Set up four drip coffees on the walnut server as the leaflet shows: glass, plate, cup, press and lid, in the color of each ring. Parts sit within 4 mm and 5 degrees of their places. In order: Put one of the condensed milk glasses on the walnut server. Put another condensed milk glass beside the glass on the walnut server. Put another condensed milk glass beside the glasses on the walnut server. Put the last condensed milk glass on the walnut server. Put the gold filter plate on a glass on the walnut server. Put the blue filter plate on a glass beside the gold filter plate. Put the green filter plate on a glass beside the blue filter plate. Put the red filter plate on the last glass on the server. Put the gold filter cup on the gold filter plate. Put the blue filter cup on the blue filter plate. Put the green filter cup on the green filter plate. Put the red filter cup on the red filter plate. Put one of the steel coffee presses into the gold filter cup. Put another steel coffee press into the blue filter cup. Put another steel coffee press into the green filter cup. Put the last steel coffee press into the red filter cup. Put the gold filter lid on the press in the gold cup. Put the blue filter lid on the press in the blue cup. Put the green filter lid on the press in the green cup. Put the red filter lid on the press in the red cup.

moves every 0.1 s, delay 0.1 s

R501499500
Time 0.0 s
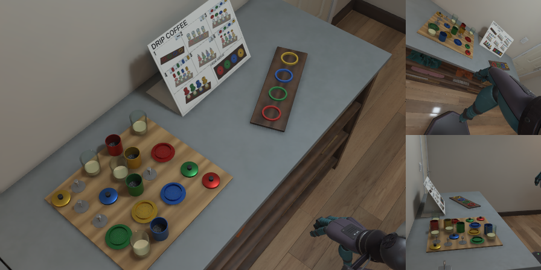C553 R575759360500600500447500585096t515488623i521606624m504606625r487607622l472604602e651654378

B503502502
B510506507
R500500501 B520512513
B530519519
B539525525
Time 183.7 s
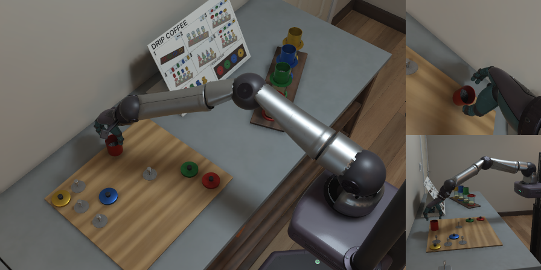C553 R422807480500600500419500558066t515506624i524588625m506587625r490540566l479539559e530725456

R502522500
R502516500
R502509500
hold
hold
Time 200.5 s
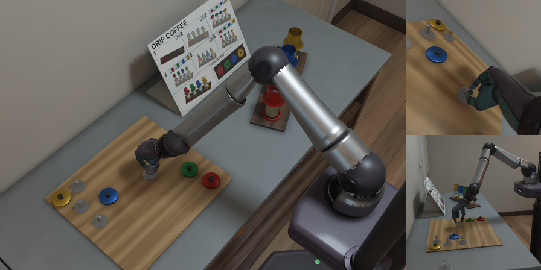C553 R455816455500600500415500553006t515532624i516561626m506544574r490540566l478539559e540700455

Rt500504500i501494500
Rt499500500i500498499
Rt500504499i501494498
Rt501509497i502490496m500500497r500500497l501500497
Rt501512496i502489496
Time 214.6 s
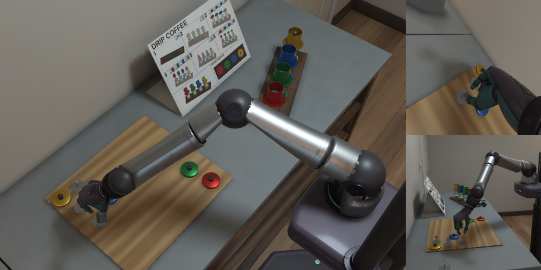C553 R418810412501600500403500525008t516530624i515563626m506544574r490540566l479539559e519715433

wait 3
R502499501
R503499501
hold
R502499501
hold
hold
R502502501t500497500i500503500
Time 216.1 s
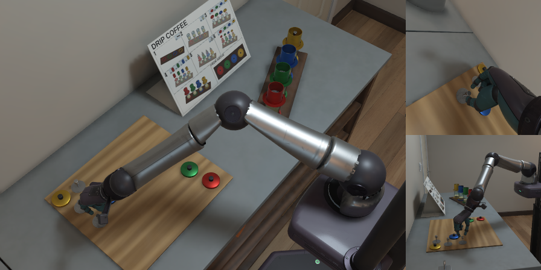C553 R418814412501600500403500525012t515527624i515566626m506544574r490540566l479539559e518717433

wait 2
R502500500
hold
R502499500
hold
Rt500506500i500494500
hold
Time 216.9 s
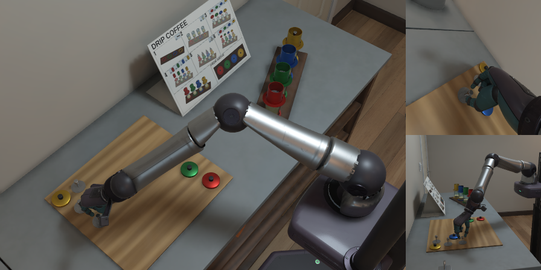C553 R418816412500600500403500525012t515528624i515566626m506544574r490540566l479539559e518718433

R502500500i500493500
Rt500504500i501493500
Rt500504500i501493500
Rt500503499i501496498
Rt500507497i501492496m500500498r500500498l500500499
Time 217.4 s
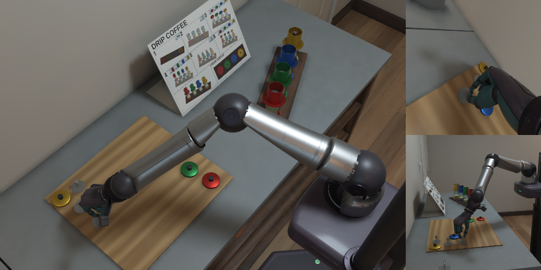C553 R418816412500600500403500525003t515533625i516558627m506543574r490540566l479539559e518718433

Rt501511496i502488495m500500497r500500497l501500497
R501499500m500500497
R501498500500500501500t501511497m500500497r500500497l501501497
Rm500500497r500500497
Rm500500497l500500498
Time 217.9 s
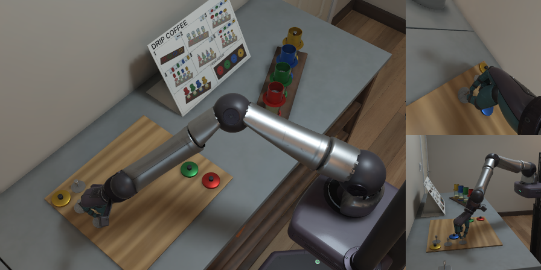C553 R418816412500600500403500525002t515534624i516557626m506544570r490540562l479540556e518718433

Rm500500497r500500497l500500498
hold
R502494501m500500497r500501497l500501498e501501504
R503487502
R510477508500501500500m500500497r500501498l500501498
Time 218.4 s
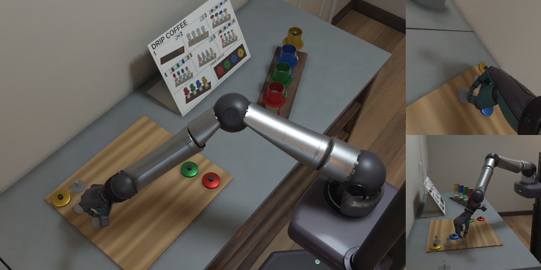C553 R418815412500600500403500525002t515534624i516557626m507544566r490540558l479541553e518718434

R519469517500502500500
R531466529499504500500
R541468539499506500500m500501498r500501499l500501499e531458525
R548474545500508500500e535459526
R552479548500510500500
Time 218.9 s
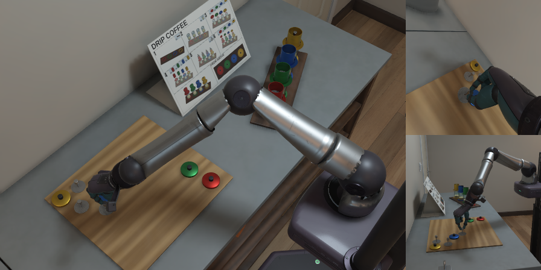C553 R426805420499600500404499529002t515534624i516557626m507544563r490541557l478541551e525706439

R554483550500511499500r499502499
R555485551500511499500
R556487552500512499500e538468515
R555487551500513500500e538471514
R555488551500514500500
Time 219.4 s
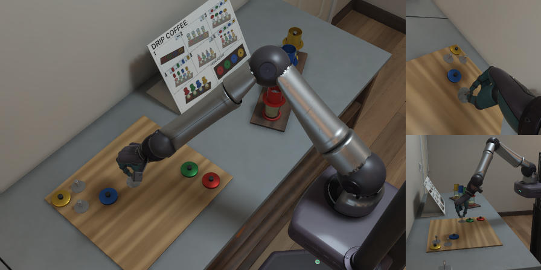C553 R449798442500600500410500544002t515534624i516557626m507545562r490543556l478542550e543688448

R555488551500514500500
R555488551500514499500
R555488551500515499500
R555488551500515499500e536480504
R555488551500516500500e536482504
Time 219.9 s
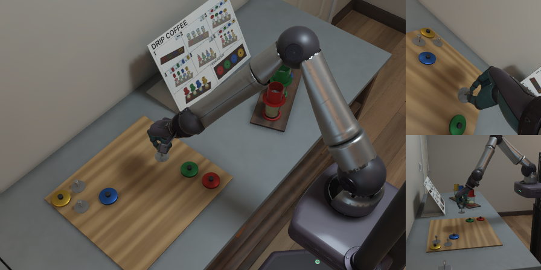C553 R470793463500600500421500561002t515534624i516557626m507545562r490543556l478542550e558678451

R555488551500516500500
R555487551500516500500
R555487551500517500500
R555488551500517500500t502511497
R555488551500517500500
